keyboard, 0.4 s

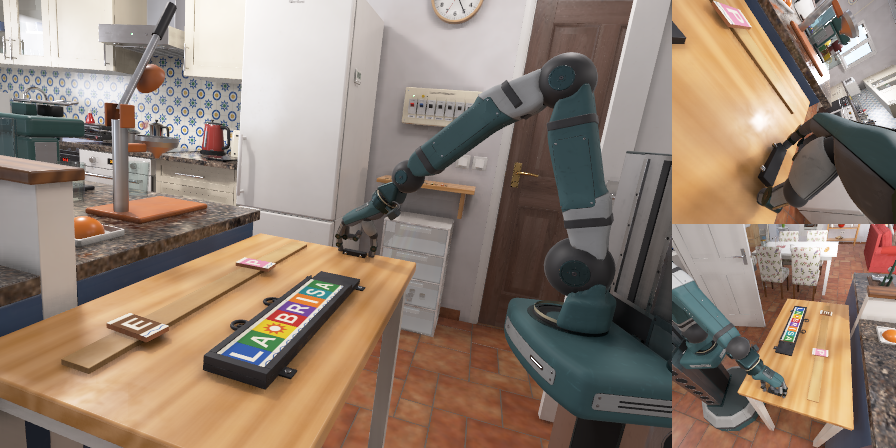R 80 294 1036, 7 98 21, -94 0 35, 45, tips 15 5 124, 15 88 125, 6 43 74. Camera 308, 2 22 98, 100 -10 0

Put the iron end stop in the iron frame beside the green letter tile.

> f1 x24 thumb 0 5 0 index 1 -7 0 middle 0 0 -3
